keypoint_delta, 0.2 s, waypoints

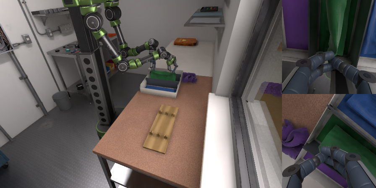R 255 622 1246, 19 98 12, -92 22 -33, 0, tips 0 -10 141, 12 -7 142, -12 -3 145. L 78 620 1331, 7 100 7, -36 9 -93, 0, tips 0 11 142, 12 2 146, -12 3 141. Base. Camera 768, -4 57 82, 100 6 0

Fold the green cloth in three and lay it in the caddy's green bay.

R508522515507494518499498516t500523487i500485490m500479487 L506521509502500519502497519t500478487i500523485m500512493 B500500500
